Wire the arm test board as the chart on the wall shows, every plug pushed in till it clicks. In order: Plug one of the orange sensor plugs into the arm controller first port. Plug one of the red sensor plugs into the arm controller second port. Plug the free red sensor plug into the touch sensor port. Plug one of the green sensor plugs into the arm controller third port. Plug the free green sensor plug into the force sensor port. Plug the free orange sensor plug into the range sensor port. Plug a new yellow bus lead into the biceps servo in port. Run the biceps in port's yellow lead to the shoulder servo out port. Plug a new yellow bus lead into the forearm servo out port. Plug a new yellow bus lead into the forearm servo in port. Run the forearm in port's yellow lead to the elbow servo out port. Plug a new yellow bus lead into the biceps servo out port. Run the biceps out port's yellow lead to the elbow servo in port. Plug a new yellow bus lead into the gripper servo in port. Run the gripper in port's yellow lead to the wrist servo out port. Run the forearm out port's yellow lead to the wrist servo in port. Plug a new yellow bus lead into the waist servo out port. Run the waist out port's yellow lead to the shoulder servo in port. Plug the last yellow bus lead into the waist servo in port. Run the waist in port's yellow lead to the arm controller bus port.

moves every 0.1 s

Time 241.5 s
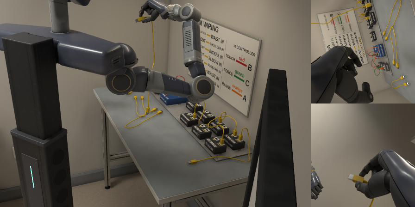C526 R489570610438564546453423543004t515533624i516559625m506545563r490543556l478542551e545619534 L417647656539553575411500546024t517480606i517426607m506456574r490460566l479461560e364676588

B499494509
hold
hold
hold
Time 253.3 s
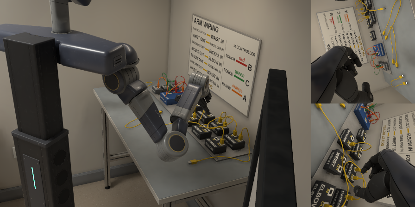C526 R562663580548587511478500598020t515522624i515572625m506544574r490540566l479539559e520654487 L417647656538553576411500545024t517480606i517426607m506456574r490460566l479461560e364676586

Rt500474501i500527500
Rt501472499i501528498
Rt501478497i501519497
hold
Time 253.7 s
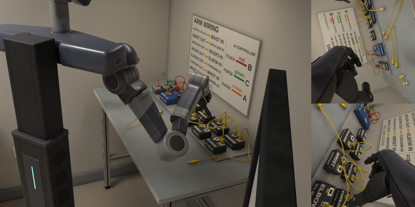C526 R562663581548587511478500598066t515493625i515603624m506544574r490540566l479539559e520654487 L417647656538553576411501545024t517480606i517426607m506456574r490460566l479461560e364676586

hold
hold
R495499503498502506500t500504501i500496501
R489500509497504514500t500511501i500488501
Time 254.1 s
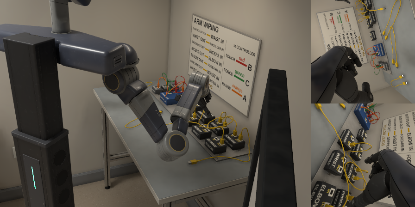C526 R561663581545589510479500598069t515489623i515603625m506544574r490540566l479539559e521653488 L416647656538553576411501545024t517480606i517426607m506456574r490460566l479461560e364676586

R482503516496505519500t500513501i500488501
R474508521496505522500t500512498i500492499
R467512526496506524500t500510493i500491489
R461517530496507526500t500512486i500489484e508504527
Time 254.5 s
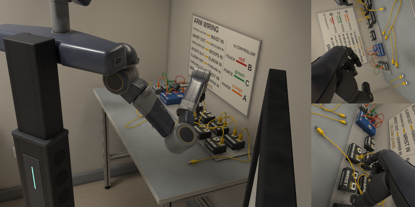C526 R549667590514599502487500599046t516505622i515588624m506544574r490540566l479539559e528651498 L417647656538553576411500545024t517480606i517426607m506456574r490460566l479461560e364676586

R459521532497507526500t500511485i500489484e502508526
R459523531498507525500t501510489i501492491e495514525
R459527531499506525500t499505497i500496498m500500499r500500499e489518523
R460530530500506524500t500503498i500499499m500500501r500501500e484520520
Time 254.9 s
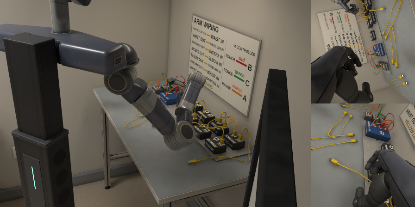C526 R530678605475597499497501600027t516518608i516575608m506544574r490540566l479539559e527656510 L416647656538553576411501545024t517480606i517426607m506456574r490460566l479461560e364676586

R464532526500506521500i500499500e481520516
R468532523501505518500m500500501e481519513
R474532518501504514500e482516510
R480532513501503509500e484513508
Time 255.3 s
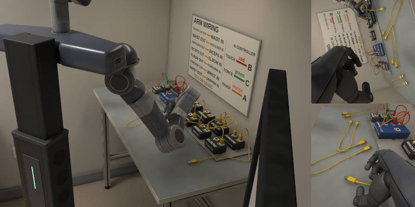C526 R515692616448586502505501600025t516519607i516574608m506544575r490541566l479539560e519664516 L416647656538553576411501545024t517480606i517426607m506456574r490460566l479461560e364676586

R488529508
R493524504r500499500
R497514501500500500500
hold
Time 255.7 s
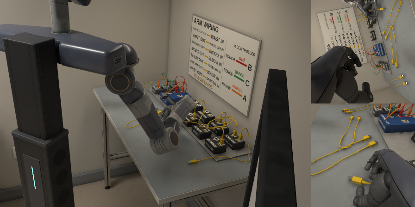C526 R511703618445584503506501600025t516519607i516574608m506544575r490540566l479539559e515667518 L416647656538553576411501545024t517480606i517426607m506456574r490460566l479461560e364676586

hold
hold
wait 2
R500499500
hold
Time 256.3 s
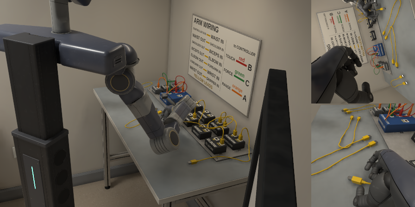C526 R512703619445584503506500600025t516519607i516574608m506544575r490540566l479539559e515667518 L416647656538553576411501545024t517480606i517426607m506456574r490460566l479461560e364676586

hold
hold
R496505499500501495500t501504500i501495500
R492510500500502490500
R492512501500502488500i501495500
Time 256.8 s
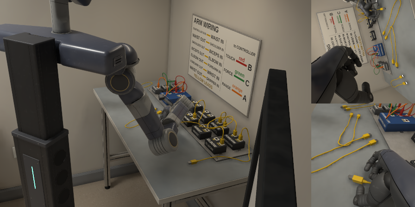C526 R510705619452587503507500600020t517522607i517570608m506544575r490540566l479539559e513669517 L417647656538553576411501545024t517480606i517426607m506456574r490460566l479461560e364676586

R495512500499502488500t500502500i500495500
R497509499499502492500t500503500i500495500
R499505499i500495500
Rt501503500i501495500
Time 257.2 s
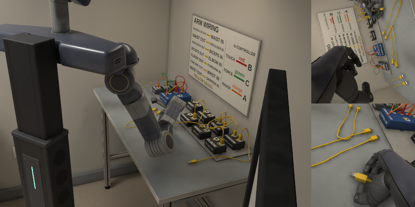C526 R509709619462593503510500600014t517525607i517565608m506544575r490540566l479539559e510670516 L416647656538553576411501545024t517480606i517426607m506456574r490460566l479461560e364676586

R500501499t501503500i501495500
Rt501504500i501495500
Rt500504500i500495500
Rt500504500i501495500
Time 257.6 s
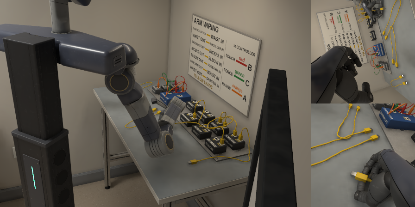C526 R509710619462593503510500600007t518529607i518559608m506544575r490540566l479539559e510670516 L416647656538553576411501545024t517480606i517426607m506456574r490460566l479461560e364676586

Rt500504500i501494500
Rt500504499i501494499
Rt500504498i500495497m500500499r500501499l500500499
Rt501509495i502491494m500500497r500500497l500500497
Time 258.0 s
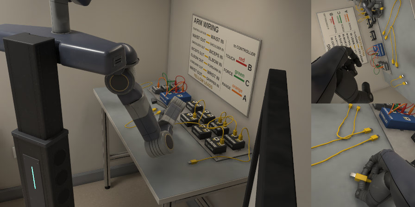C526 R509710619462593503510500600003t518532607i519556609m506544575r490540566l479539559e510670516 L416647656538553576411501545024t517480606i517426607m506456574r490460566l479461560e364676586

R500497499t501513493i502488491
R500490499i502487491m500500497r500500497
R501482498500500499500t501513493i500485491m500500497r500500497l501501498e508495499
R503474495500501498500t501513493i500485491m500500497r500500497l501501498e509494497
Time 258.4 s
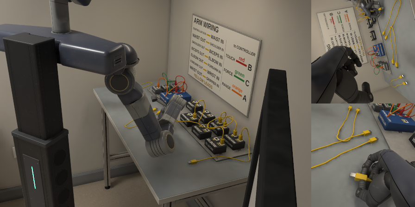C526 R510706619463593503510500600002t518533607i521556609m507544571r490540562l479540556e512669516 L416647656538553576411501545024t517480606i517426607m506456574r490460566l479461560e364676586

R506467492500504496500m500500497r500500497l501501498e507495494
R511462486499508492500t502514492m500500497r500500497l500500498e505496491
R516461481498512488500e504496490
R521464476497515485500i503484490m500500497r500501497l500500498e504496489
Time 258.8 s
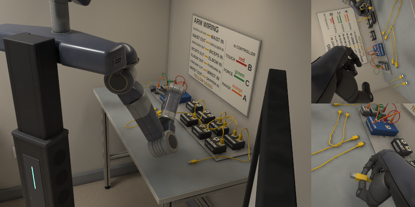C526 R515690613475597506522500598002t517533607i519556610m507544567r491540559l479540554e514668512 L416647656538553576411501545024t517480606i517426607m506456574r490460566l479461560e365676586

R525468473496517484500e505496491
R529473471494518483500m500500497l500501498e507495493
R531479470493519482500e510493496
R532484470491519483500m500501498r499501499e512491498
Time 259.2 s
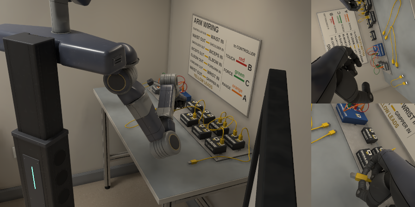C526 R528678601501600502547498588002t517533607i518556610m507544564r491541557l479541551e516666508 L416647656538553576411501545024t517480606i517426607m506456574r490460566l479461560e364676586

R534488471490519484500e514490501
R535492472489519484500e515489503
R537496472487520484500r500502499e515489505
R538500473486520485500e514488506
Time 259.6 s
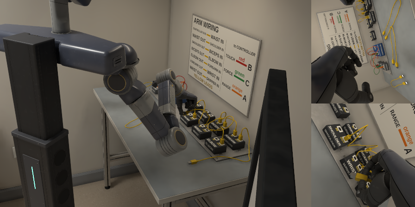C526 R545674587522596482571497571002t517533607i518556610m507545563r490542556l478541551e522661508 L416647656538553576411501545024t517480606i517426607m506456574r490460566l479461560e364676586

R539504475486519487500e514489507
R541509477485518488500e514489509
R541512481485517489500e512490511
R538515485487516492500e510491513
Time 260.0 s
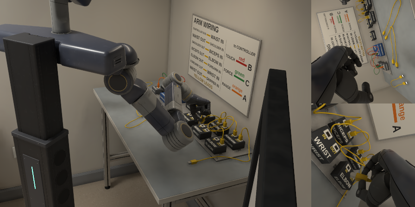C526 R563677576529584454587496549002t517533607i518556610m507545563r490543556l478541551e527657511 L416647656538553576411501545024t517480606i517426607m506456574r490460566l479461560e364676586

R534518489489513494500
R529520494492509495500
R524520499495506497500
R519517501
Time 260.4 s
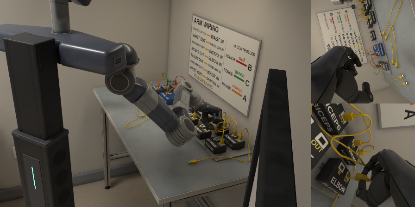C526 R576686572526575439594496535002t517533607i518556610m507545563r490543556l478541551e530655517 L417647656538553576411501545024t517480606i517426607m506456574r490460566l479461560e364676586

R512513502
R505507501
hold
hold
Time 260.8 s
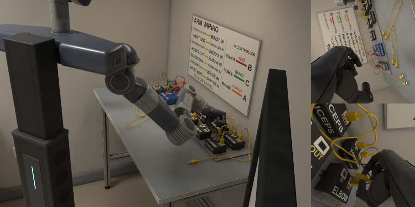C526 R580690573526575439594496535002t517533607i518556610m507545563r490543556l478541551e529655518 L416647656538553576411501545024t517480606i517426607m506456574r490460566l479461560e364676586

hold
hold
R500504499500499500500
R500508499501498501500
